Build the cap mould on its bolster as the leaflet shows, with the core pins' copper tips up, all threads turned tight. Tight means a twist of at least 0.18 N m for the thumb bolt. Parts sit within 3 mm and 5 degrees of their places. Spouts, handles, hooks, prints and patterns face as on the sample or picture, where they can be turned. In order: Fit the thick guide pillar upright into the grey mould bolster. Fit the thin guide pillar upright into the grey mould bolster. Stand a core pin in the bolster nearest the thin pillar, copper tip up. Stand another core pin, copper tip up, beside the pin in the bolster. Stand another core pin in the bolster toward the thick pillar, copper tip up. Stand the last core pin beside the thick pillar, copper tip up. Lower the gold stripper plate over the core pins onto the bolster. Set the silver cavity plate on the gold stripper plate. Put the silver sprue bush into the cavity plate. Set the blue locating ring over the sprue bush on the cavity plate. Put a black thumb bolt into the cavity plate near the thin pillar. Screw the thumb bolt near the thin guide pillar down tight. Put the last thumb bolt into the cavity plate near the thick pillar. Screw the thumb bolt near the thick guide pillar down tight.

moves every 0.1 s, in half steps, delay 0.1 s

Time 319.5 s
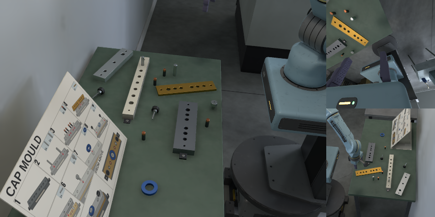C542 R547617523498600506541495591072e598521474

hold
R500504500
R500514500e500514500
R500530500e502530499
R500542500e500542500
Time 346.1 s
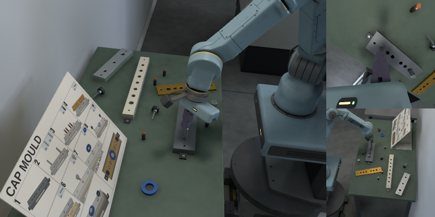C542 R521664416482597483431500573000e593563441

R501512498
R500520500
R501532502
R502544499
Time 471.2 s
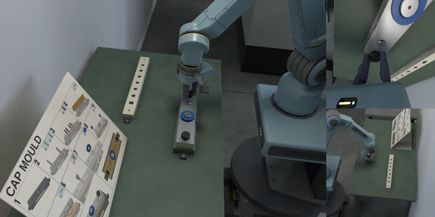C542 R525667455500600501413500451024e585560462

R499502511500618500500
R501502512500618500500
R503502512500618500500
R507502511500618500500
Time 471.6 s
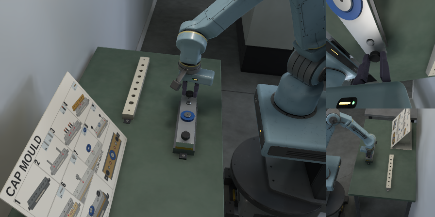C542 R525667457500600501407500537024e586561456

R508502508500618500500
R510502506500612500500
R509502504500596500500
R509502502500572500500
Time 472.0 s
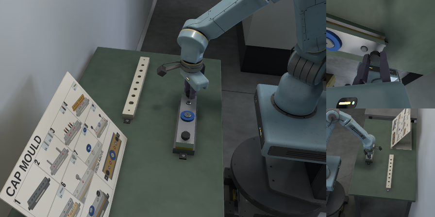C542 R527667459500600501466500594024e588563448

R504502501500538500500
hold
hold
R500502500500498500512
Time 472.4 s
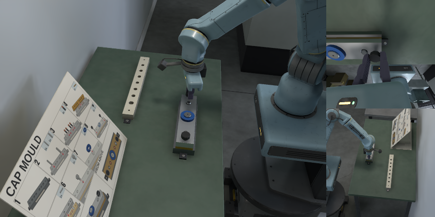C542 R527667459500600500491500600024e589564445

hold
hold
hold
R499502498500496500500
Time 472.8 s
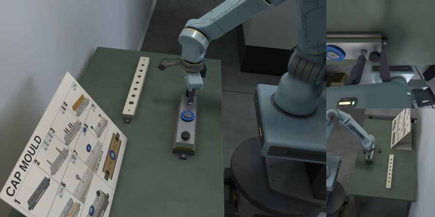C542 R527667459500600501490499600036e589564445

R496502501500466500500
R488500503500428500500
R485500500498400501500
R486500493500388500500
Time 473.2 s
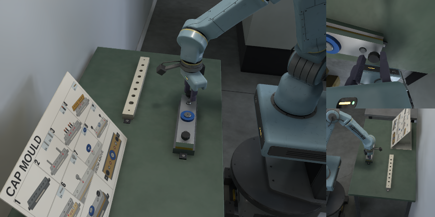C542 R526667460500600501455499589036e588563448

R489498488500382500500
R490498486500380500500
R494500485500382500500
R499500482500382500500
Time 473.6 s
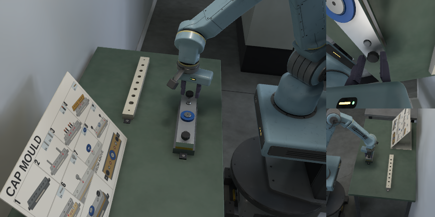C542 R524667457500600501402500522036e585562455

R504500483500382500500
R507500486500382500500
R509500487500382500500
R512500489500382500500
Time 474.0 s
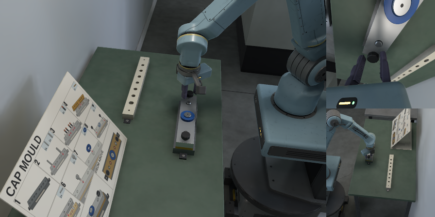C542 R524667454500600500422500438036e584561462

R514500492500384500500
R517500495500382500500
R516500498500384500500
R515500502500386500500
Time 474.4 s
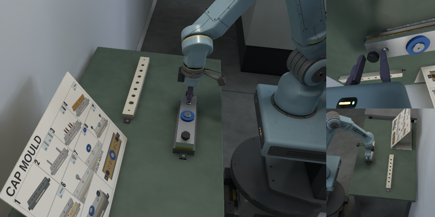C542 R528667452500600500499500400036e584559468

R516500506500388500500
R515498509500388500500
R511500512500388500500
R510500514500390500500
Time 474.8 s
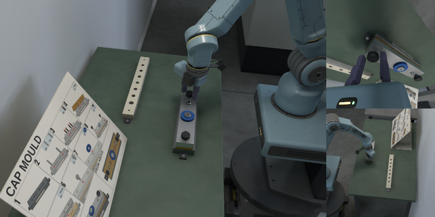C542 R531667453500600500574500433036e585558474

R506500515500392500500
R502500514500392500500
R500500515500394500500
R498500515500394500500
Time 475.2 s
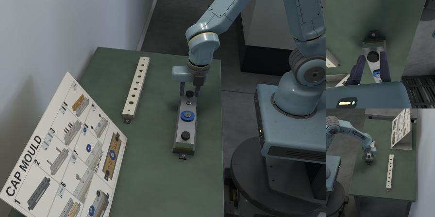C542 R532667457500600500600500509036e584558481

R494500516500392500500
R491500513500396500500
R490500509500406500500
R490500501500442500500
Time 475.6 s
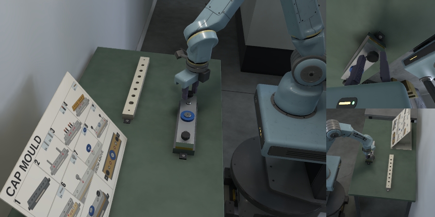C542 R530667459500600500564500577036e582559488

R492500494500482500464
hold
hold
hold
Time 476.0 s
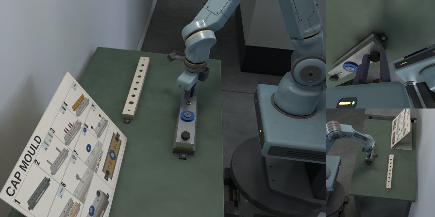C542 R529667459500600501550499586025e581560490

hold
hold
R500502500498506501500
R503502497498540501500
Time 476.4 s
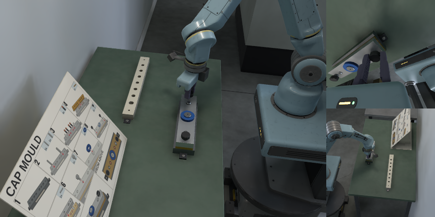C542 R529667459500600500551500586024e581560489

R507502494500580500500
R506502492498602501500
R506502490498610501500
R503502489500612500500
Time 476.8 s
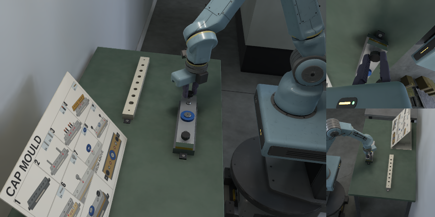C542 R530667458500600500590500543024e582559485

R501502487500614500500
R499502488498612501500
R495502489500612500500
R493502489500614500500
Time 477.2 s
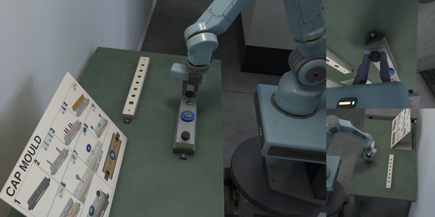C542 R530667455500600500592500460024e584558479

R492502492500614500500
R490502494500612500500
R488502495500612500500
R487502497500616500500
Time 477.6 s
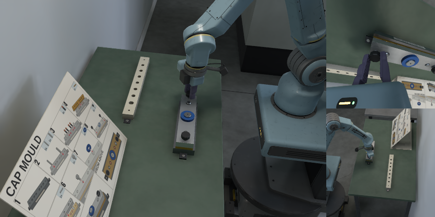C542 R529667453500600500530500405024e584559472

R488502501500618500500
R488502503500618500500
R489502505500618500500
R492502508500618500500
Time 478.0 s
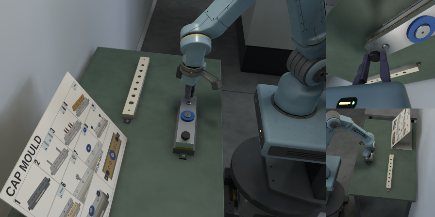C542 R526667454500600500446500416024e584559466

R492502510500620500500
R495502512500620500500
R497504511500620500500
R501504512500618500500
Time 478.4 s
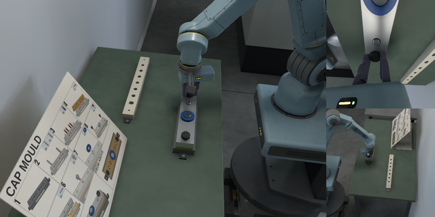C542 R525667456500600501400500490024e585560460

R503504512500618500500
R507504511500618500500
R508504508500618500500
R510504508500616500500e509512456
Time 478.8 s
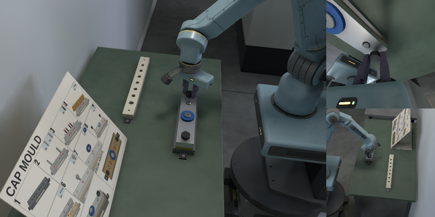C542 R526667458500600501430500571024e586562453

R509504504500606500500e509512456
R509504502500578500500e506510467
R504504501500536500500
hold
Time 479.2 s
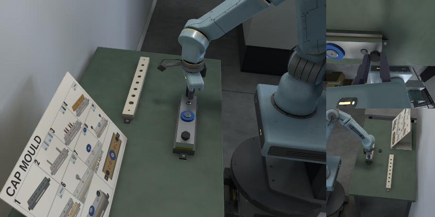C542 R527667459500600501489499599024e589564445

R500504500
hold
R500504500500500500512
hold
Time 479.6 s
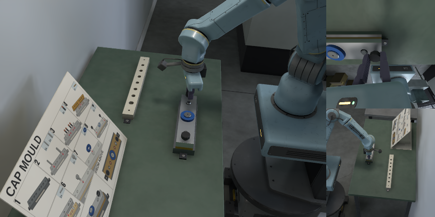C542 R527667459500600501490499600024e589564445

hold
hold
R498502501500476500500
R490502503500436500500
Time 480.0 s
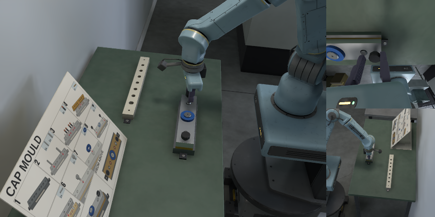C542 R527668459500600501489499599036e589564444

R486500502498406501500
R485498498498390501500
R487498491500384500500
R490500486500380500500
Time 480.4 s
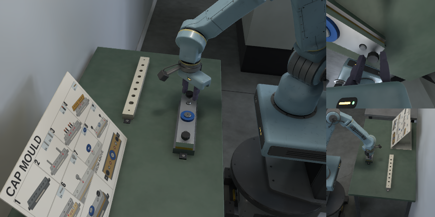C542 R525668459500600500426500568036e586562451

R494500483500382500500
R498500484500382500500
R502500483500382500500
R504500484500382500500
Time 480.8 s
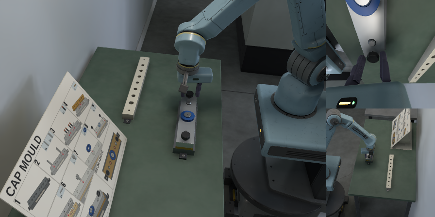C542 R524668456500600500401500484036e584561458

R509500485501382502500
R513500488501384502500
R516500490500382500500
R515500494500380500500
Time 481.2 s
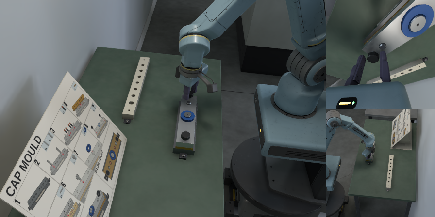C542 R526668453499600500450500414036e584560464

R516500498500382500500
R517500502500386500500
R516500504500386500500
R515498509500386500500
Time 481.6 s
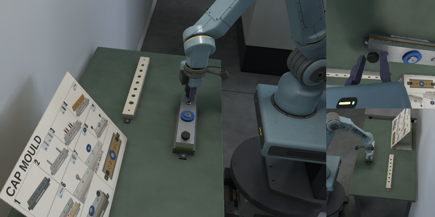C542 R529668452500600499534499406036e584559471

R513500511501386502500
R510500514501390502500
R505500513500394500500
R502500516500392500500
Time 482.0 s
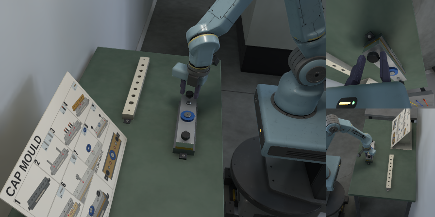C542 R532668455500600500593500463036e584558477

R500500516500392500500
R498500515500394500500
R495500514500394500500
R491500513500394500500
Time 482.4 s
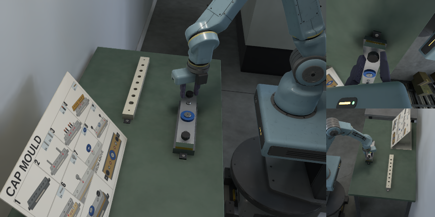C542 R531668458500600500591500542036e583559484

R490500511500398500500
R491500504500432500500
R493500496500472500464
R494502493500494500500
